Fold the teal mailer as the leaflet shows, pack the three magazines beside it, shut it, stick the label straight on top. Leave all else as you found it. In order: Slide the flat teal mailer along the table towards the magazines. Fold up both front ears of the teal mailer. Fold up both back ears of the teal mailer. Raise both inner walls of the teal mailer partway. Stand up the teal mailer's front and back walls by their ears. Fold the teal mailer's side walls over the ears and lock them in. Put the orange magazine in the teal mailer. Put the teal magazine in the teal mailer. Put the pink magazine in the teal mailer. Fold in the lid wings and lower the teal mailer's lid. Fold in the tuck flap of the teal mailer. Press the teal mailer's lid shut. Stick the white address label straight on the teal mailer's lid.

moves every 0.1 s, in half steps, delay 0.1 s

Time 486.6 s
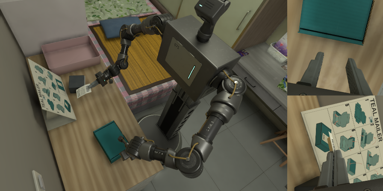C555 R440769443427524436475403492000e500714536 L511773335488598517582500557040e568676299

R546498391500490500500 L463498513502500502500
R546500393500490500500 L428496529506498502500
R552504396500488500500e503538438 L405496539508498505500
R558504402500488500500 L402498543506498504500
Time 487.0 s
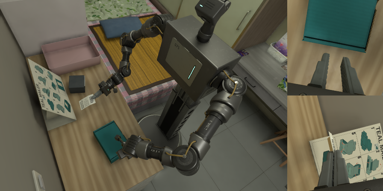C555 R450769421431524431476403490000e501723524 L504773337487597519582500557014e563677302

R565506409500488500500 L410504549506498504500
R573506409500488500500 L420510554506498504500
R577508410500488500500 L433518557506498504500
R577510410500490500500 L448520554504498504500
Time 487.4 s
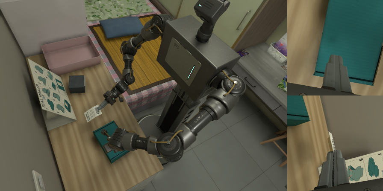C555 R463770402437524426477403488000e504731512 L485774346484596523581500558000e550680316

R575510413500490500500e527530434 L469514534
R577510412500488500500e525526432 L487506513502500502500
R575508411500488500500e527522432
R575508411500488500500e531522430
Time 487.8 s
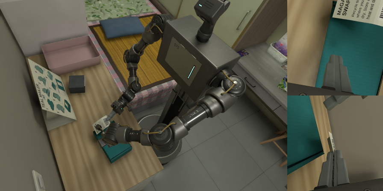C555 R479772384443524421478403487000e510738498 L478777354482595525581500559000e544682325

R568506423500490498500e529516436
R555506438500492498500
R533502464
R511502489
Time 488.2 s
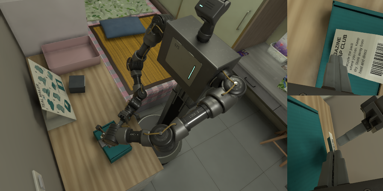C555 R493774368449524417479403485000e517741485 L478777354482595525581500559000e544682325

hold
hold
hold
hold
